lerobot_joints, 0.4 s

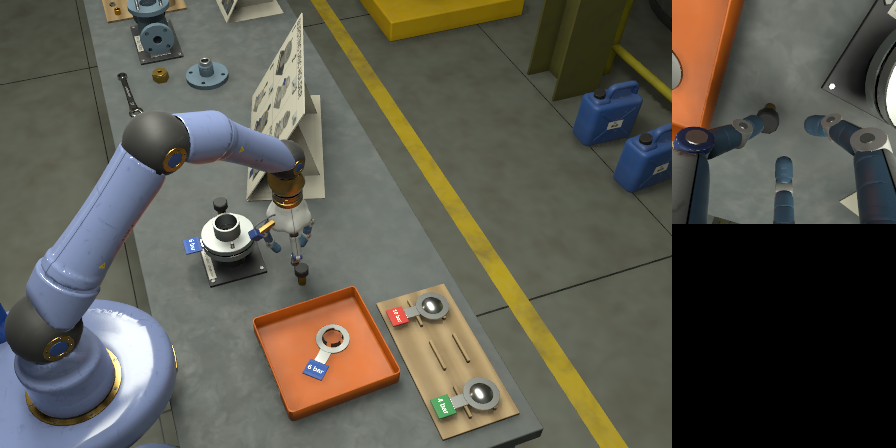R joints -20 41 7 94 -7 46 -57, 509 217 99, -1 -1 -100, 4 100 -1, 45, tips 0 -30 147, 26 15 147, -27 15 147. Torso joints 562. Base. Camera 284 -742 1222, 22 65 -73, 95 -32 0
{"j1.pos": -20.5, "j2.pos": 40.8, "j3.pos": 7.4, "j4.pos": 94.4, "j5.pos": -6.9, "j6.pos": 45.8, "j7.pos": -56.8, "grip.pos": 31, "thumb_x.pos": 0.0, "thumb_y.pos": -30.2, "thumb_z.pos": 147.0, "index_x.pos": 25.8, "index_y.pos": 15.2, "index_z.pos": 146.9, "middle_x.pos": -26.5, "middle_y.pos": 15.2, "middle_z.pos": 146.7, "t1.pos": 561.5, "forward.pos": 0.0, "left.pos": 0.0, "turn_left.pos": 0.0}

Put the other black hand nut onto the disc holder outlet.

{"j1.pos": -13.9, "j2.pos": 43.8, "j3.pos": 13.5, "j4.pos": 93.2, "j5.pos": -13.5, "j6.pos": 45.0, "j7.pos": -80.5, "grip.pos": 31, "thumb_x.pos": 0.0, "thumb_y.pos": -30.2, "thumb_z.pos": 147.0, "index_x.pos": 25.7, "index_y.pos": 14.5, "index_z.pos": 146.8, "middle_x.pos": -26.9, "middle_y.pos": 15.4, "middle_z.pos": 146.0, "t1.pos": 561.6, "forward.pos": -0.1, "left.pos": 0.0, "turn_left.pos": 0.0}
